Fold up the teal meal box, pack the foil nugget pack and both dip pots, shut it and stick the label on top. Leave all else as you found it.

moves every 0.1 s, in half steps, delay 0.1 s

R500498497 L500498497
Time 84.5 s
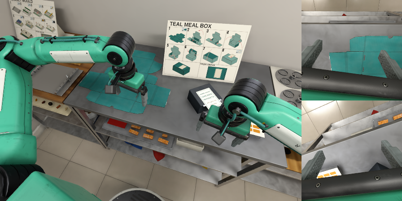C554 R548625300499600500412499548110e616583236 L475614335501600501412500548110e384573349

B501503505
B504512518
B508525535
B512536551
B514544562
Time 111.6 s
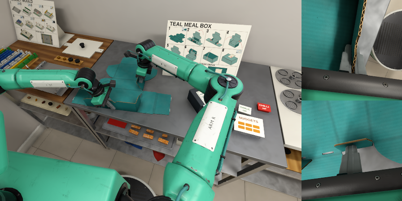C554 R479652394480598504520500598000e552595324 L445660357534594496483502401003e334602350

R532442493470494493500
R513460496476496493500
hold
hold
hold
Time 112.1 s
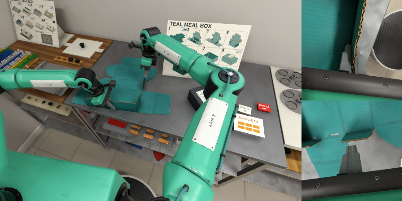C554 R485642393483598489518514597000e551590325 L445660357534594496483502401003e334602350

hold
hold
R499500501
R500502503
hold
R500500500
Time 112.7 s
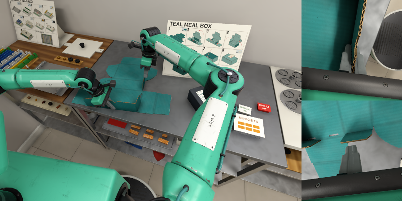C554 R485643393483598489518514597000e550590325 L445660357534594496483502401003e334602350

hold
hold
R493500501497496503540 L501522496
R484500504493490504540 L501526496
R479500504492488506540
R482504504492490506540
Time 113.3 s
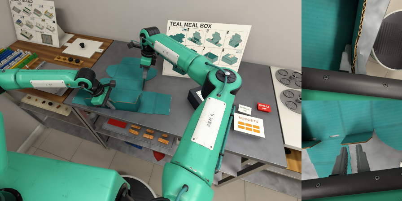C554 R482643394482597485513517598038e547591327 L445661357534594496483502401003e334602350

R490520501496494504540
R497538500499498501527
R501552499
R500552497
R499534490
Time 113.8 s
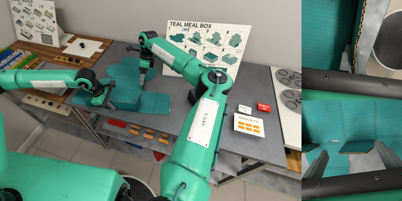C554 R481650394481596482509520597093e545595328 L445661357534594496483502401003e334602350

R498510482
R500490480503498500500
R500484480503496500500
R497478477503494497500
R497476472504492496500
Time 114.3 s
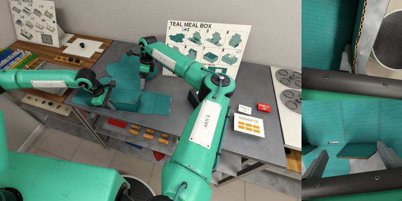C554 R480652391481597484508518598095e548596326 L445661357534594495483501402002e334602350

R497474466504494496500
R495474462504496493500
R493476453506496491500
R491480446506496491500
R490488442504504493500
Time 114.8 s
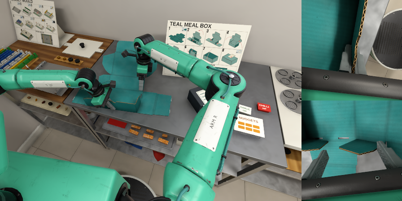C554 R479645382488599491505510599095e554590323 L445661357534594495482501402003e334602350

R487494442503510497500e518484487
R485504444501514499500e518490487
R487512448503514500500e518500487
R491512466e508506494
Re500506500
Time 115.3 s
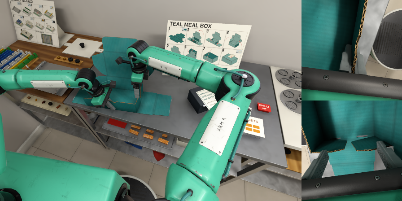C554 R476644369490600497514504599094e559588319 L445661357534594495482501402003e334602350

hold
hold
R501506499497502506480
R500508500499502510500
R500510500500502511500
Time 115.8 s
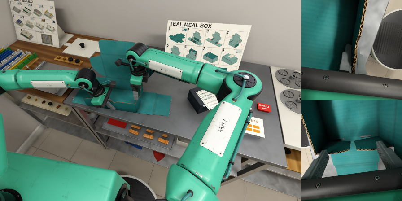C554 R476645368489599497515504599086e560588319 L445661357534594495482501402003e334603350

R499508501500504511500
R500514500501504507500
R500520500503502503500
R497524500501500504500
R494526500499500507500
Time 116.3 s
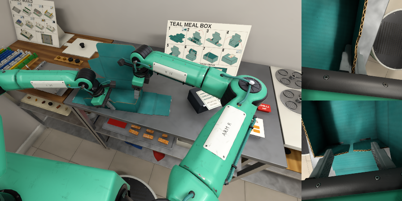C554 R476645369482598502517501599073e563591316 L445661357534594496482502402003e334603350

R496524501496500507500
hold
hold
hold
R500526500497500500500
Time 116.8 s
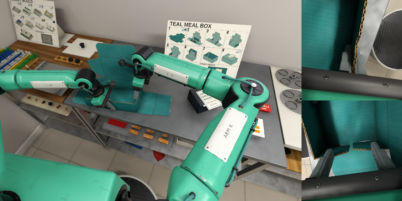C554 R475645369479598504517500599072e564592315 L445661357534594496482502402003e334603350

R500528500
R500528500497500500500
hold
hold
R499528499497498500500 L501500499500496500510
L497478497500494500500e493482499
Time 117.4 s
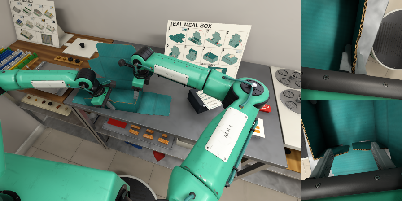C554 R475645369479598505517498599073e564592315 L445661357534594495483501402004e334603350

R500528497497500500500 L475450500500494492500
L446430503498496482500
L431424508497498475500
L432424512496500473500
L431444525494502475500
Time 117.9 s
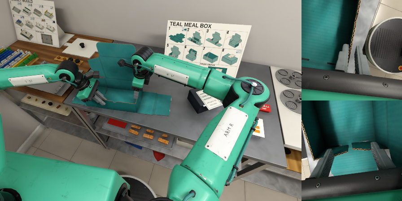C554 R475645369479598506517498599072e564591315 L434647358547588495486502401013e320599342

L430468543493502476500
L431494561494500480500
L438510574496500484500
L448520581497500486500e486514483
L451522587498500487500
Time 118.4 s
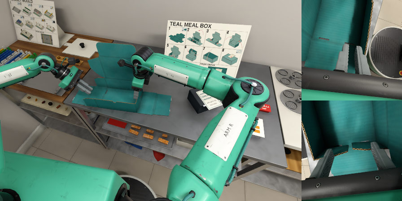C554 R475645369479598506517498599072e564591315 L415643374563577490485500401013e303602327

L455528588499500490500
L460532587499500493500
L472536588500500494500
R501528496 L491536589500498494500
L530532578500498492500
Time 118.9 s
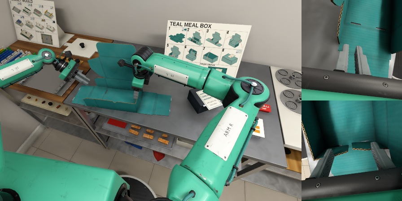C554 R475645369479598506517498599072e564591315 L405651397569572489485500401013e308608332

L564524555500498489500
L559516502507490490500e513514507
L534510452518480496500
L515504422523480511500
L518500419521486527500
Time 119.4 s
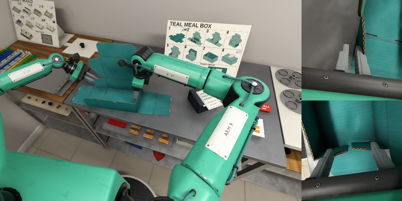C554 R474645369479598506517497599072e564591315 L415655395572570503495510401012e308609331

L533500429519490544500
L550500440520492554500
L566500461524492558500
L569500484526492554500
L566498504530490532500
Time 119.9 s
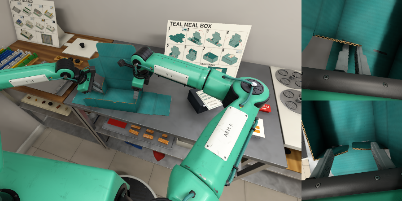C554 R474645369479598506517498599072e564591315 L428655383534591525495528404013e321598343

L558498518533490510500
L545500525528492497500e540504522
L534500528521496496500
L520498520513498498500
L506496503503500500500
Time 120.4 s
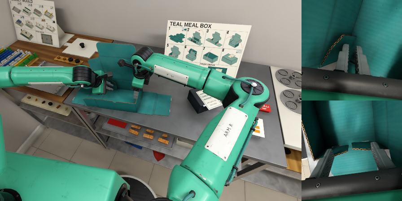C554 R474645369479597506517498599072e564591315 L439655388529584546499548412012e332598349

R501528496 L480486483484504502500
L457470469470508502500
L445450471460512489500
L446438481457512475500
L465456493472508478500
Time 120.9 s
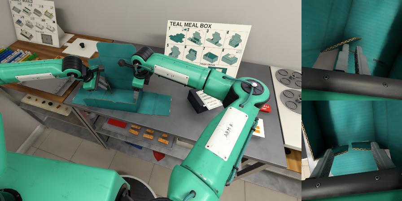C554 R474645369478597506517497599072e564591315 L431647383536590526495529404013e324594345

L489482497
hold
hold
L501500501
hold
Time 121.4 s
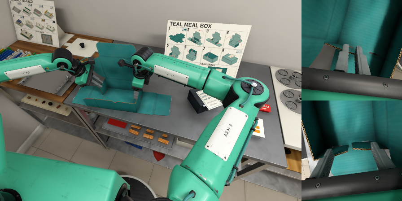C554 R474645369479597506517498599072e564591315 L428643382543589517495521402013e317594341

L496500496499500499487
L474496469494502489500
L447492442490504479500
L433492426484506476500
L434500421480510478500
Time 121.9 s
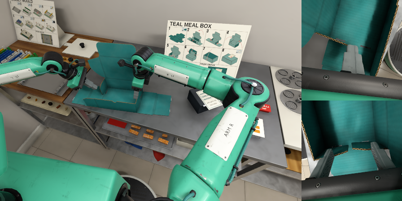C554 R474645369479597506517497599072e564591315 L418642372553584510494515401000e304597330

L440510421470518482500e439510428
L447526423465524488500e457510447
L481550439472520492500
L512570462482512493500
L517552506
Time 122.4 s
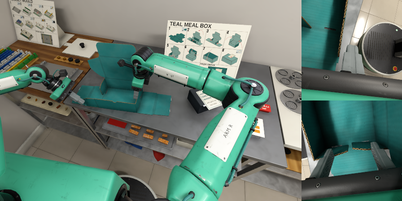C554 R474645369479598506517498599072e564592315 L410652356562577483480494402000e296602319

L505520544
L510502564
L527500566
L548500556
L565500542e556506555
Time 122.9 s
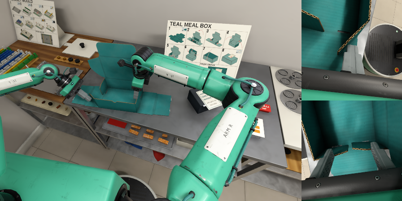C554 R474645369479598506517497599072e564592315 L415655369562576481479493402000e304605329

L574500519e553500549
L575500498
L563500478
L552498467
L536498454
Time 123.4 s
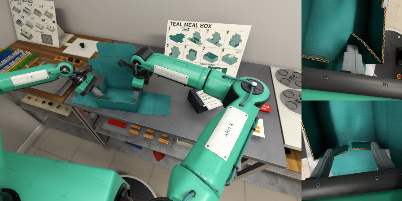C554 R474645369479597506517497599072e564591315 L431655369562577482480493402000e314605337

L528500452
L514500466
L503498491
L485484527
L468468555
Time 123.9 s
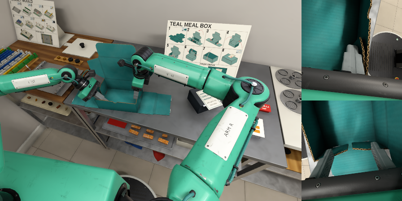C554 R474645369478597506517498599073e564591315 L435654362562577482480493402000e315605338

L457448555
L452440537503504503500
L448458527517520514500e491464497
L445484524536538527500e504462507
L445498522544546535500e506460508
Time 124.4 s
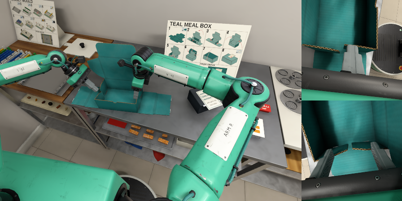C554 R474645369479598506517497599072e564591315 L423643373555582483471500404000e312600336

L444500520546546536500
L444498520546548536500
L441500520541548535500
L441502517533556529500
L439508516521562524500
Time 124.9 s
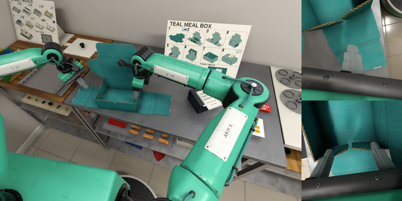C554 R474645369479597506517497599072e564592315 L406643379521598504427518435000e311591336

L439516513510568518500e484498487
L439526510504570516500e489500489
L438538509502572516500e489502489
L436546508502572516500
L438548506502574516500
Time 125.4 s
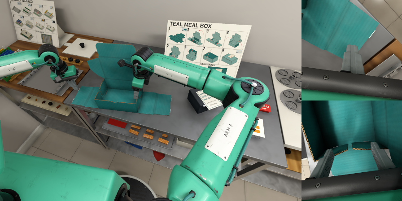C554 R474645369479597506517497599072e564591315 L389651382507600501401507493000e307591332

L441552503500568514500
L465552502501544510500
L493546499
L506534497
L504524499
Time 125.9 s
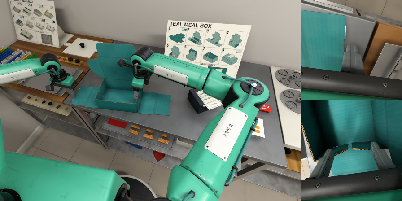C554 R474645369479598506517497599072e564591315 L381663382500600500403500525000e305595330

L503514500
hold
hold
L500504492497498500500
L500500483497494500500
L507500482
